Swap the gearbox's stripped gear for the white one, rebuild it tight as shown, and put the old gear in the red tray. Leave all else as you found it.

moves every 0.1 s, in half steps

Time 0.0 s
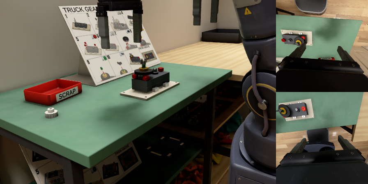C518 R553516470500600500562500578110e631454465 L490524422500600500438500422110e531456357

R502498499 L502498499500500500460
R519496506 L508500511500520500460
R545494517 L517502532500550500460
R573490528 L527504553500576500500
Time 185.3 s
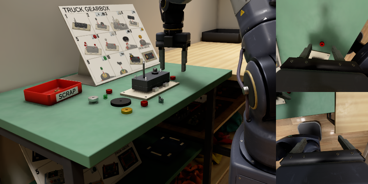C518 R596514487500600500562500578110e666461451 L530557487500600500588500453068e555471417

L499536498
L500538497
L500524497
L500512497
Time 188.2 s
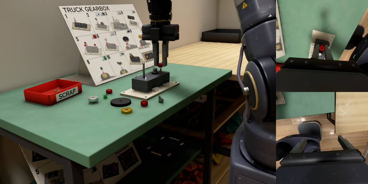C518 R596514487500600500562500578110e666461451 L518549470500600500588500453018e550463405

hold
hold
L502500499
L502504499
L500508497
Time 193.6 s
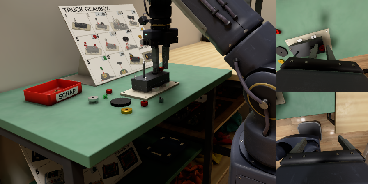C518 R596514487500600500562500578110e666461451 L518552471500600500584500555027e511475394

L501504494500400500500
L502498499500384500500
L502496499500380500500
L502498499500378500500
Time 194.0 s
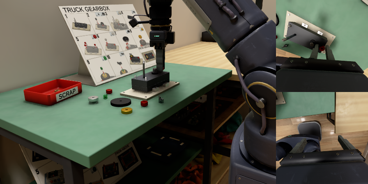C518 R596514487500600500562500578110e666461451 L518552470500600500516500599024e516472395

L500500497500382500500
L499498498500382500500
L500498497500380500500
L502498499500378500500
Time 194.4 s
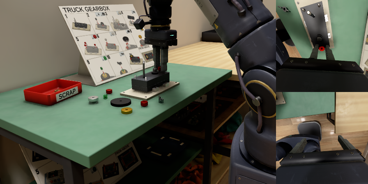C518 R596514487500600500562500578110e666461451 L518552470500600500435500576024e522468396

L502498499500380500500
L500498497500380500500
L500498497500380500500
L500498497500378500500
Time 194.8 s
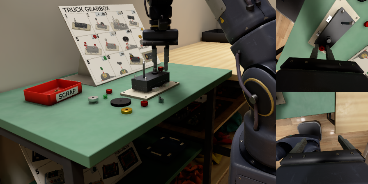C518 R596514487500600500562500578110e666461451 L518553470500600500400500498024e529466398

L502498499500382500500
L500500497500380500500
L500500497500380500500
L500498497500382500500
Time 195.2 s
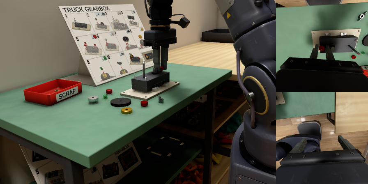C518 R596514487500600500562500578110e666461451 L518553470500600500438500422024e535464400

L502498499500382500500
L499500498500380500500
L499500498500382500500
L500498497500378500500
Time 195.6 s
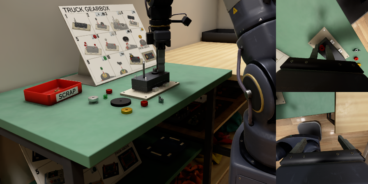C518 R596514487500600500562500578110e666461451 L518553470500600500519500402024e542463403

L500498497500378500500
L500498497500382500500
L500500497500388500500
L500498497500430500500
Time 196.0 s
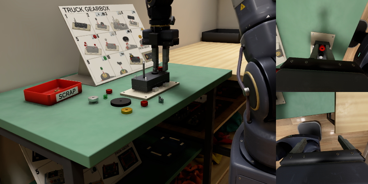C518 R596514487500600500562500578110e666461451 L518553470500600500587500451024e550463406

hold
hold
hold
L502500499500504500490
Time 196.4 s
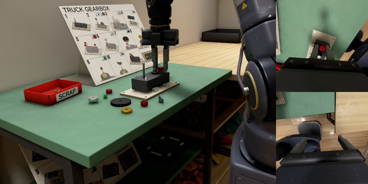C518 R596514487500600500562500578110e666461451 L518552470501600500592500461024e551463406

L502500499500510500500
L500498497501520502500
L500498497501534502500
L500498497500568500500
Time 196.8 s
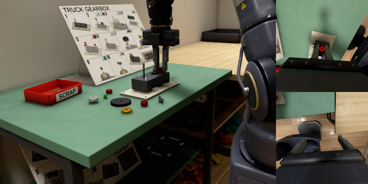C518 R596514487500600500562500578110e666461451 L518553470500600500586500448018e550463406

L500498497500600500494
L500498497500616500500
L499498498500618500500
L499498498500620500500
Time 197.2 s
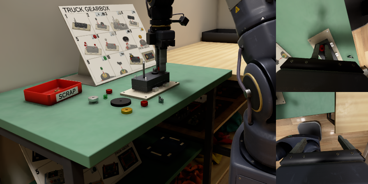C518 R596514487500600500562500578110e666461451 L518553470500600500523500403018e543463403

L499498498500618500500
L499498498500620500500
L499498498500618500500
L499498498500622500500
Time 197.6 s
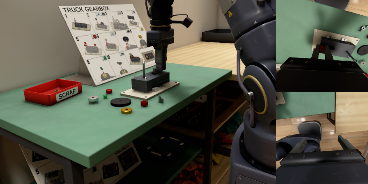C518 R596514487500600500562500578110e666461451 L518553470500600500441500419018e535464400

L499498498500620500500
L499498498500618500500
L500498500500620500500
L500498500500622500500
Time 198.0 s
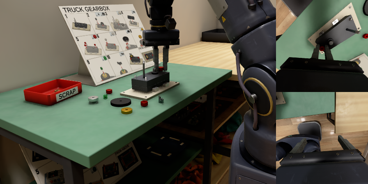C518 R596514487500600500562500578110e666461451 L518553470500600500400500494018e529466398

L500498500500620500500
L500498500502620499500
L500498500502622499500
L502498499500622500500
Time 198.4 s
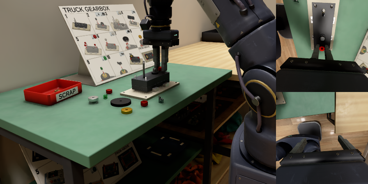C518 R596514487500600500562500578110e666461451 L518553470500600500431500573018e522468396

L502498499500620500500
L502498499500618500500
L502498499500618500500
L502498499500620500500
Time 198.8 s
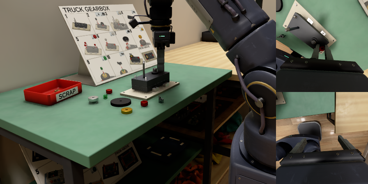C518 R596514487500600500562500578110e666461451 L518553470500600500511500599018e516472395

L502498499500622500500
L500498497499618498500
L500498497499610498500
L500498497500574500500
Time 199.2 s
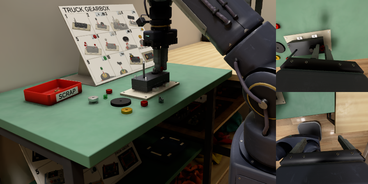C518 R596514487500600500562500578110e666461451 L518553470500600499582500557018e511476395

hold
hold
hold
L500498497500496500510
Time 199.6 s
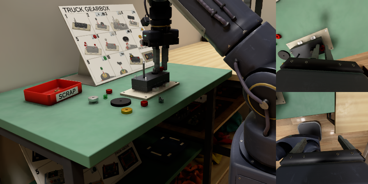C518 R596514487500600500562500578110e666461451 L518553470500600500589500546018e510476394

L500498497500490500506
L500496497500480500500
L500498497500466500500
L500498497500432500500
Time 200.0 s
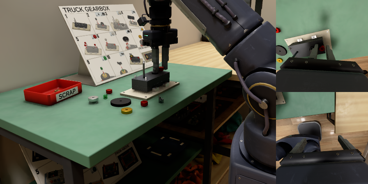C518 R596514487500600500562500578110e666461451 L518553470500600500578500562024e511475395

L502500496500400500500
L502498499500382500500
L500498497500380500500
L500498497500380500500
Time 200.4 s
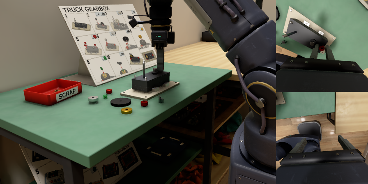C518 R596514487500600500562500578110e666461451 L518553470500600500506500600024e516472395

L500500497500380500500
L502498499500380500500
L502498499500378500500
L500498497500380500500
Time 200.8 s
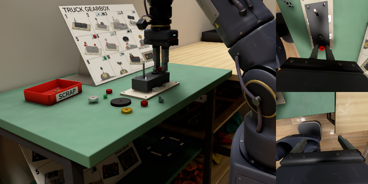C518 R596514487500600500562500578110e666461451 L518553470500600500427500568024e522468396

L500498497500380500500
L500498497500380500500
L500498497500382500500
L499498498500382500500
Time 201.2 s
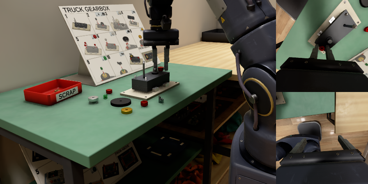C518 R596514487500600500562500578110e666461451 L518553470500600500401500487024e528466398

L499498498500382500500
L502500499500380500500
L503500498500378500500
L500498497500380500500
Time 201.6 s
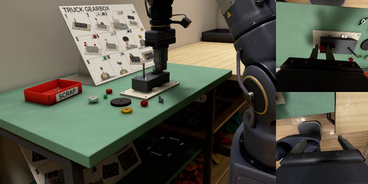C518 R596514487500600500562500578110e666461451 L518553470500600500447500415024e535464400

L499498498500380500500
L500498497500382500500
L500500497500380500500
L500500497500380500500
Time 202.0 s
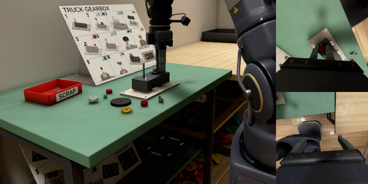C518 R596514487500600500562500578110e666461451 L518553470500600500531500405024e542463402

L500498497500380500500
L500498497500382500500
L500498497500388500500
L500498497500428500500
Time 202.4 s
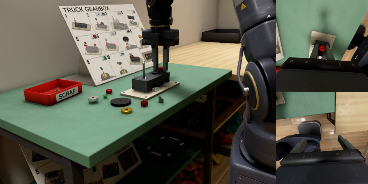C518 R596514487500600500562500578110e666461451 L518553470500600500590500457024e550463406

hold
hold
L502500499500500500500
hold
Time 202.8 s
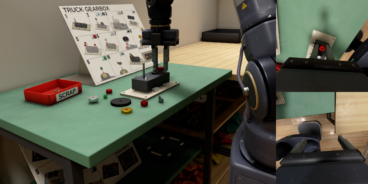C518 R596514487500600500562500578110e666461451 L518553470500600500592499462024e551463406

hold
L500498497501504502490
L500498497501510502500
L500498497500520500500
